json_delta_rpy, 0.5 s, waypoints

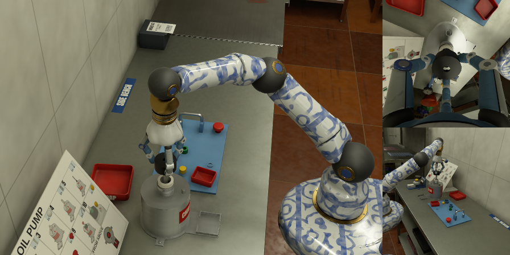R 559 123 234, 0 0 -100, -99 12 0, 51, tips 0 -33 146, 30 17 146, -29 17 146. Base. Camera 374 1039 1159, 10 -75 -65, -99 -15 2

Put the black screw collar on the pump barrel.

{"arm": {"position": {"x": 0.4, "y": 0.1, "z": -10.6}, "grip": 0.25, "thumb": {"thumb_x": 0.0, "thumb_y": 17.5, "thumb_z": -6.0}, "index": {"index_x": -23.5, "index_y": -13.5, "index_z": -10.0}, "middle": {"middle_x": 23.6, "middle_y": -13.0, "middle_z": -9.6}}, "base": {"forward": 0.9, "left": 0.7, "turn_left": 0.0}}
